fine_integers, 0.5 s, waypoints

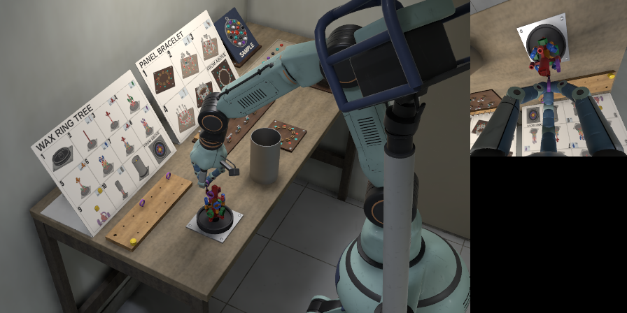R 440 27 147, 17 -6 -98, 76 64 9, 2, tips 0 -8 146, 8 5 146, -8 5 147. Base. Camera -63 1022 1186, 29 -70 -65, -92 -39 1
44029,2725,14660,12588,26762,228,198,0,-826,14646,799,461,14621,-827,464,14664,0,0,0

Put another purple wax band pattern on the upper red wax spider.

44012,2604,13789,12520,26409,256,0,0,-747,14566,732,408,14578,-765,419,14582,1,3,0
